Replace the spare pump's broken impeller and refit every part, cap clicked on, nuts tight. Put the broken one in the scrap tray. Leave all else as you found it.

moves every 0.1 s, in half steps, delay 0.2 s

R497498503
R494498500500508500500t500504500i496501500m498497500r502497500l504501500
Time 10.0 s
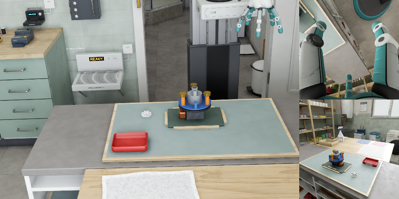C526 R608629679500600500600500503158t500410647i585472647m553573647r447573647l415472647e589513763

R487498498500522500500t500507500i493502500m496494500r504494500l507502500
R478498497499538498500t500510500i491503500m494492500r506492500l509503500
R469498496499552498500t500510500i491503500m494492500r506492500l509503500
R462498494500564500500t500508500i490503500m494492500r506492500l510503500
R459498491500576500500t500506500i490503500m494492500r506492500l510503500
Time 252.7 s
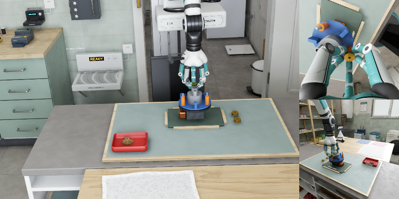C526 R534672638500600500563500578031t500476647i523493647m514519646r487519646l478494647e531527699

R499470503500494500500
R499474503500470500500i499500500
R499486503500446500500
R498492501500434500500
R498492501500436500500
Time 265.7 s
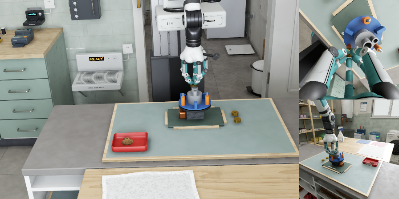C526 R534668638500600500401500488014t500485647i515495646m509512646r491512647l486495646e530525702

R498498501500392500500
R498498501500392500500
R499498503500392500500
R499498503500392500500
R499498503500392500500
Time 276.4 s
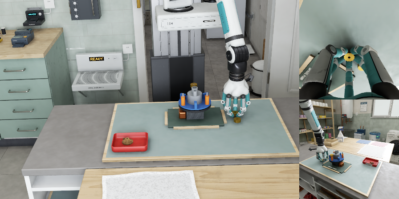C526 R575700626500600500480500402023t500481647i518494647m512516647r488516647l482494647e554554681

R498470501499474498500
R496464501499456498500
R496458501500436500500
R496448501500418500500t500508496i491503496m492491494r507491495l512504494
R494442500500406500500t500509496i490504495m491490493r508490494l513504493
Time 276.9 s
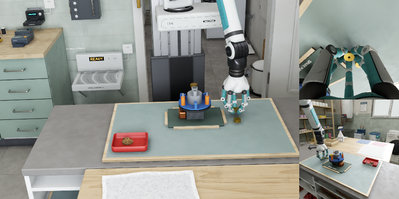C526 R575695626500600500499500400023t500480647i519494646m512515647r489515647l482494647e553550683

R489440500500400500500t500510495i488504494m490488492r509489493l514505492
R487440498500398500500
R484442497500398500500i489504494
R479444495500400500500
R473446495500400500500
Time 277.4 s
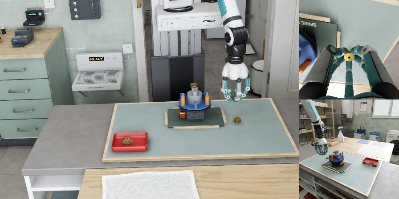C526 R573681626500600500574500433022t500481647i518494646m512515647r489515647l482494647e550541689

R466452493500400500500
R459462491500400500500
R452474489501402502500
R447484487500404500500
R444492486500404500500
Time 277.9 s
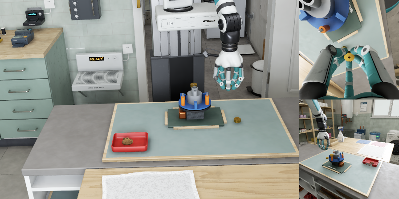C526 R565668624501600500598499519022t500481647i518494646m512515647r489516647l482494647e545534694

R445496488498404501500
R447498489498408501500
R452498489500416500500
R459498491500430500500
R470498494500450500500
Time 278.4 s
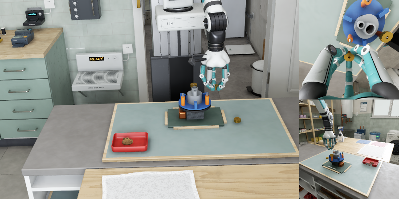C526 R552666620500600500549500587022t500481647i518494646m512515647r489516647l482494647e538533693

R482496496498468501500
R489498500498484501500
Ri490504495m490489493l514504493
R499498503
hold
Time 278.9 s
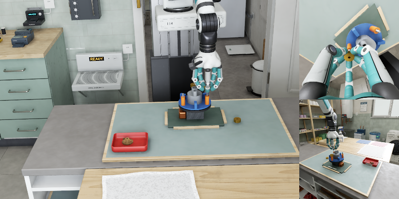C526 R545666618500600500509500600022t500481647i518494646m512515647r489516647l482494647e535534692

R499498503
R498504501
R498508501
R498508501
R499508503
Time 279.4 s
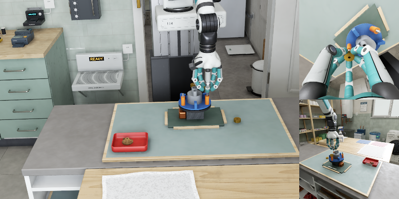C526 R545667618500600500509500600023t500481647i519494646m512516647r489516647l482494647e535534692

R499508503
R499506503
hold
hold
R497502503
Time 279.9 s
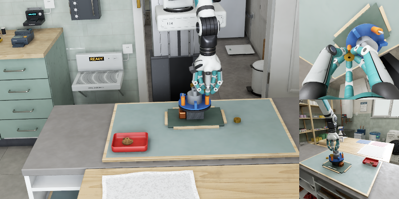C526 R545670618500600500509500600023t500481647i519494646m512516647r489516647l482494647e536536690

R497506503i490503496m489488492r510489493
R496508501
R498506501
hold
hold
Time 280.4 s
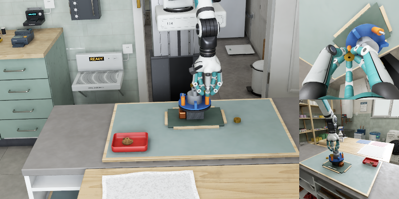C526 R545671618500600500509500600022t500481647i519494647m512516647r489516647l482494647e536536690

Rt500508496i493502496m492491494r507492494l511503494
Rt500503499i497501499m497497498r502497498l504501498
Rt500499500i501500500m500501500r500501500l499500500
hold
Rt500499500m500501500r500501500
Rt500499500i501499500l499500500
Rt500497500i503499500m502502500r498502500l497499500
Rt500496499i505498499m503504499r497504499l494498499
Ri503499499m502503498r497503499l496498499
Rt500499500m501501500r499501500
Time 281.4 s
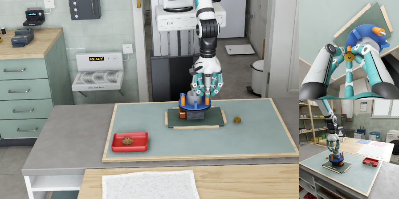C526 R545672618500600500509500600029t500477647i522493647m514518648r487518647l479494647e536537690

Rl500499500
R499492503m499499500l501500500
R497484503i499500500
R497478503
R497478503
R498480501
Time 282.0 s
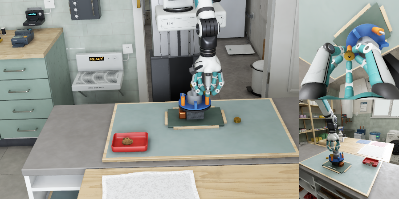C526 R545670618500600500509500600033t500476647i524493646m515520647r486520647l477492647e536536690

R498484501
hold
R499496503
hold
hold
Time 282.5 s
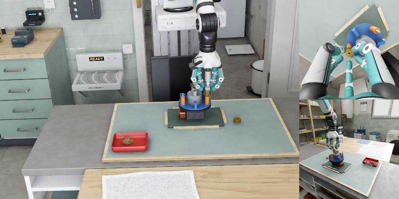C526 R545666618500600500509501600033t500476647i523493646m515520647r486520647l477492647e535534692

Rt500502500i499500500m499499500r502498499l501501500
Rt500505500i496501500m497496500r503495499l504502500
Rt500505500r503495500l505502500
Rt500505500i496501500m497496500r503496500l505502500
Rt500505500i496501500m497496500r503496500l505502500
Ri496501500m497496500l505501500
Rt500501499i499500499m499499499r501499499l501500499
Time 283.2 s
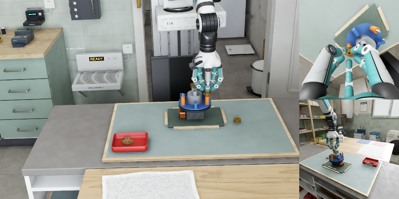C526 R545666618500600500509500600023t500481647i519494646m512516647r489516647l481494647e535534692

Rt500506497i492503496m495493496r505493496l508503496
Rt500501500i499501500m499499500r501499500l501500500
R497504503t500501499i498501499m498498499r501498499l502501499
R497512503t500507496i491503495m494491494r506492494l510503494
R496516501t500499501i500500501m501501501r499501501l499500501
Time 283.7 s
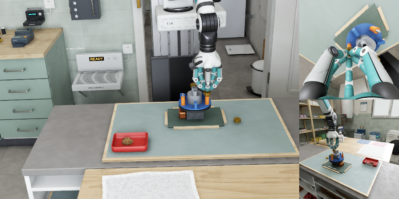C526 R545666618500600500509500600009t500487645i513496645m508510645r493510645l488496645e535534692

R498514501500508500500
R498508501500544500500
R499508503500584500500t500496502i502499502r498502502
R499508503502604499500t500495502m502503502
R499508503502608499500t500495503m502504503
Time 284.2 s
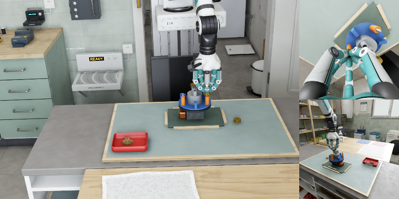C526 R545668618500600500515501599008t500488645i512496645m507509645r493510645l489497645e535535691

R497508503500610500500t500495503i503499502
R499508504500610500500t500500501m502505502l497498501
R499510504500610500500t500502499m502505503r497502502l497498502
R499508503500610500500i504500502m502506503r496503502l496498502
R499508503500610500500m502506503
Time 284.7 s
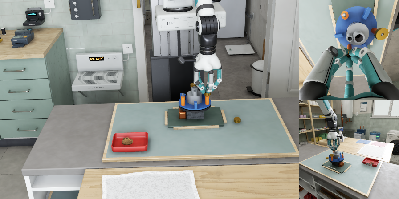C526 R545668618500600500593500537012t500483648i512495646m508510645r493511645l488497645e535535691

R499508503500610500500i505500502
R499508503500610500500i505500503m502507504r496503503l495498503
R499508503500610500500r496503503
R499508503500610500500i506500503m502508504r495504503l495498503
R499510503500610500500l495498503
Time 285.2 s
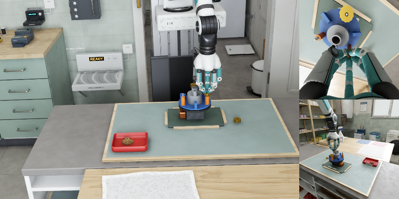C526 R545668618500600500582500442011t500485647i513495646m508510646r493511646l488496646e535535691

R499510503500610500500m503509503
R499510503500610500500i507499503r495505503l494498503
R499510503500608500500
R499510503499608498500m503508503
R499510503499610498500
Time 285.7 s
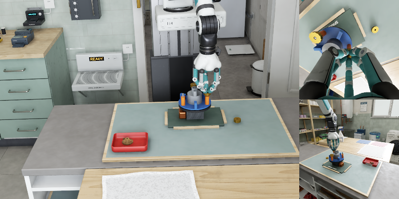C526 R545668618500600500496500400013t500485647i513495646m508512646r491511646l487495646e536535691

R497510503500610500500i507500503m500498500
R497510503500610500500m499494498r496505503l494498503
R497510503500610500500i507500503m498494498r497506503
R497510503499610498500
R497510503499610498500
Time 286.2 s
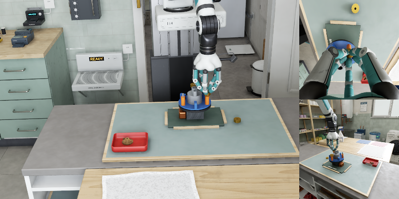C526 R545668618500600500414499449016t500485647i514495646m510516648r491511646l486495646e536535691

R497510503500610500500i503500502
R499510504500610500500i497500499
R499510504500610500500i495500498
R498510505500610500500
R499510504500608500500l495496503
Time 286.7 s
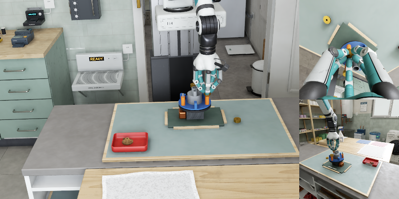C526 R545668617500600500410500544014t500485647i519495649m509513647r491512647l485497647e535535691

R499504504500582500500i499500499
R499496504500540500500
R499492503498484501500l495495503
R499494503498430501500r500499500l498497501
R498496505500400500500r502496498l503501498
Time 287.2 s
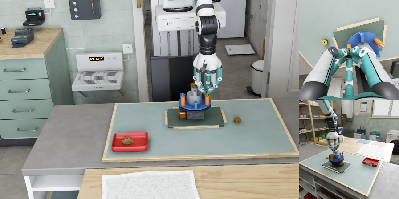C526 R545668618500600501466500594016t500485647i514495647m509513647r490515648l484495648e535535691

R497498503500394500500r503496498l504503498
R496498501500392500500
R498498501500392500500r501499499
R499498503500392500500
R499498503500392500500
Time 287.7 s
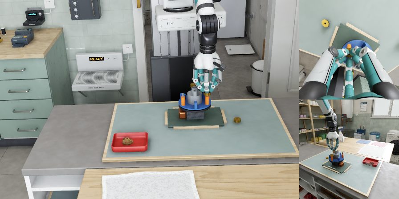C526 R545667618500600500408500539015t500485647i514495647m509513647r491513647l485495647e535534691

R497498503500392500500
R496498501500392500500
R498498501502392499500
R498498501502392499500
R499500503500392500500
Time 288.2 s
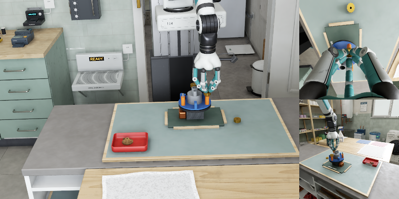C526 R545667618499600500417499444014t500485647i514495647m509513647r491512647l485495647e535534692

R497498503499392498500
R499498503500392500500
R498498501500392500500
R499498503500392500500
R497498503500392500500
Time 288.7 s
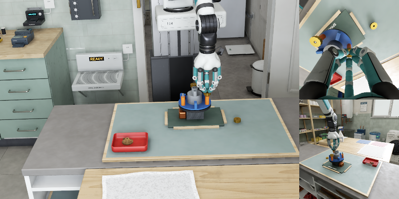C526 R545667618500600500502500400014t500485647i514495647m509513647r491512647l485495647e535534692

R497498503500392500500
R498498501500392500500
R498498501500392500500
R499500503500392500500
R499500503500392500500
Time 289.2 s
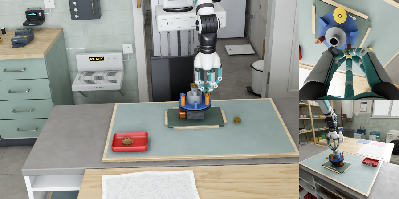C526 R545667618500600500585500447014t500485647i514495647m509513647r491512647l485495647e535534691

R499498503500392500500
R499496503500392500500
R497498503500392500500
R497498503500392500500
R496498501500392500500
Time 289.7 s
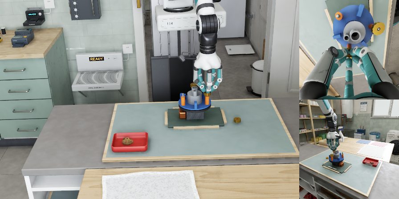C526 R545667618500600500591500542014t500485647i514495647m509513647r491512647l485495647e535534691

R498498501499392498500
R499498503499404498500
R499498503500444500500
hold
hold
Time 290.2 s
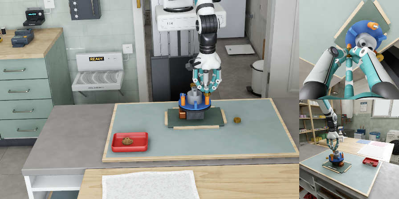C526 R545667618500600500517500599014t500485647i514495647m509513647r491512647l485495647e535534691

R496510501
R496518501500508500500
R497514503500544500500
R497510503500584500500
R497510503500604500500r500499500
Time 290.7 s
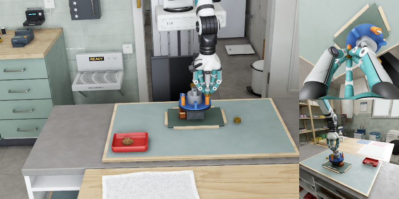C526 R545668618500600500511500599015t500485647i513496646m509513647r491513647l485496647e535535691

R499510503500610500500r500498500l501499500
R499510503500610500500i502499502l501499500
R499510503500610500500m499499499r500498499l501499499
R497510503499610498500l501499499
R497510503499610498500r500498499
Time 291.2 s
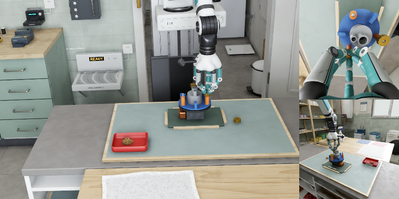C526 R545669618500600500584500555015t500485647i514496646m509513647r491513647l485496647e536535691

R499510503500610500500l502499499
R498510501500610500500i503500503r500497499
R498510501500610500500
R496510501500610500500i504500503
R496510501500610500500r501497499l503500499
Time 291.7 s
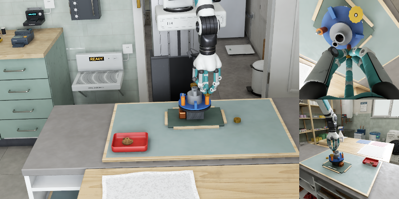C526 R545669618500600500592500460014t500485647i513495646m509512646r491513647l485495647e535535691

R496510501498610501500
R497510503498610501500i505500503
R497510503500610500500l503501499
R497510503500610500500r502498499
R497510503501610502500
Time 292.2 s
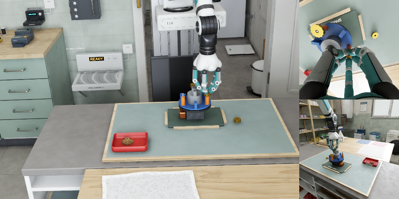C526 R545669618500600500516500401014t500485647i513495646m509512646r490512647l485494647e535535691

R497510503501610502500i506501504
R497510503500610500500
R497510503500610500500r502498498l504502498
R497510503500610500500i507501503
R497510503501610502500i508501503r503498498
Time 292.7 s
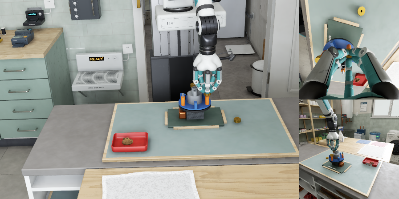C526 R545668618500600500426500433014t500485647i512495646m509512646r490512647l485494647e535535691

R497510503501610502500
R497510503502610499500i508501504m500500501
R497510503500610500500
R497510503500610500500i509501504r503497498l504502498
R497510503502610499500
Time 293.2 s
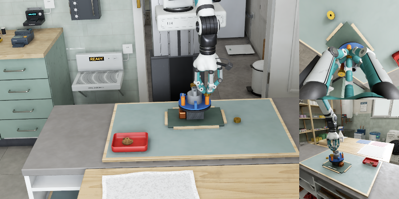C526 R545669618500600500403500526015t500485647i513495646m509513647r491513647l485495647e535535691

R497510503502610499500i509500504m500499499l505502497
R497504503502582499500m499499499
R497496503500540500500
R497492503500484500500i509500504r503496498
R497494503500432500500l501500500
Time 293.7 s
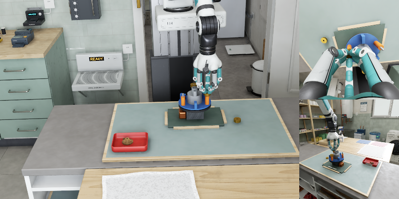C526 R545669618500600500462500592015t500485647i514496646m510513647r491513647l486496647e535535691

R497496503500402500500i497499499r499500501l497499502
R497498503500392500500i494499497r498501501
R499498503500392500500i494500497
R499498503500392500500i496500498r499501500
R498498501500392500500
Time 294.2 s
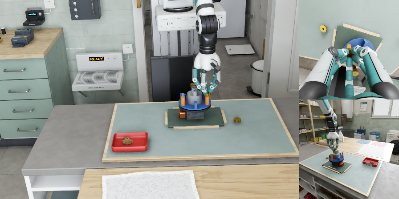C526 R545668618500600500417500556012t500485647i518495649m509512647r492511646l487496646e535535691

R496498501500392500500
R497498503500392500500
R499498503500392500500
R498498501500392500500
R498500501502392499500
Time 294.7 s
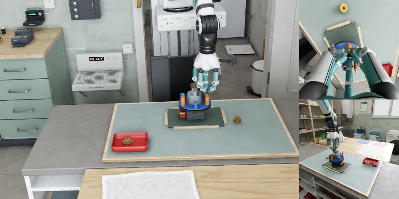C526 R545668618500600500408500462013t500485647i514495647m509512647r491512646l487496646e535534691

R497500503502392499500
R499498503500392500500
R499498503500392500500
R499498503500392500500
R496498501500392500500
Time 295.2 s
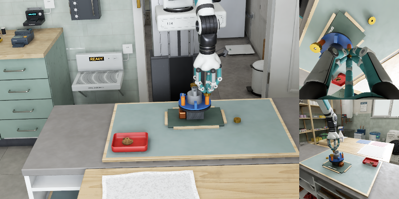C526 R545668618500600500482500402013t500485647i514495647m509512647r491512646l486496646e535535691

R496498501500392500500
R499498503500392500500
R499498503500392500500
R499498503500392500500
R498498501500394500500
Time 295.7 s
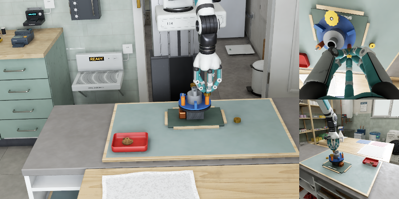C526 R545668618500600500573500431013t500485647i514495647m509512647r491512646l486496646e535535691

R498498501500394500500
R497498503500392500500
R497498503500392500500
R499498503500392500500
R499498503500392500500
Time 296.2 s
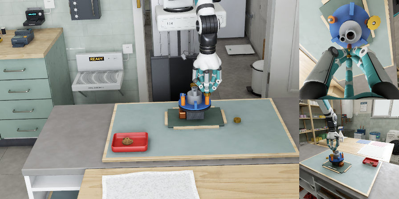C526 R545668618500600500597500523013t500485647i514495647m509512647r491512646l486496646e535535691

R499498503500392500500
R496498501499392498500
R496498501499404498500
R497498503500444500500
R499498503
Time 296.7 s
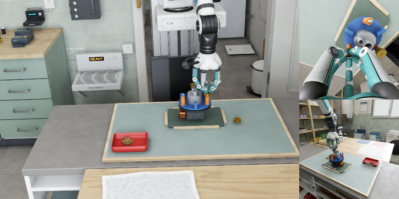C526 R545668618500600500534500594013t500485647i514495647m509512647r491512646l486496646e535535691

hold
hold
R499508503
R499516503500508500500
R498514501500544500500
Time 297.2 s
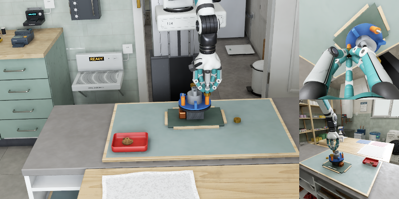C526 R545668618500600500510500599013t500485647i514495647m509512647r491512646l486496646e535535691

R496512501500584500500l498499501
R496512501500604500500
R497512503500610500500r498500502
R497510503500610500500l497498502
R497510503500610500500i498501499
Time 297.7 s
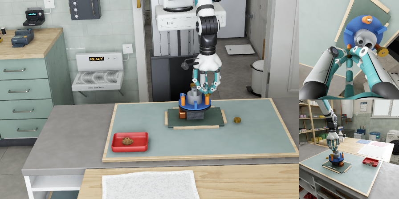C526 R545669618500600500557500582014t500485647i515495647m509512647r492512646l487496646e535535690

R496512501500610500500r497501502
R497512503503610501500i498502499l496499502
R495510504503610501500
R495510504500610500500i497503499
R495510504500610500500r496502503l495499503
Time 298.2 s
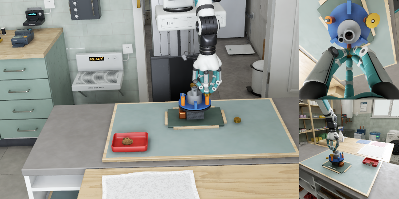C526 R545669618500600500600500497013t500485647i515494647m509512647r492511646l487495646e535535690

R497510503502610499500
R497512503502608499500l495499503
R497512503502608499500i497503498r496503502l494499503
R498512505502610499500
R498512505502610499500i497504498r495504503
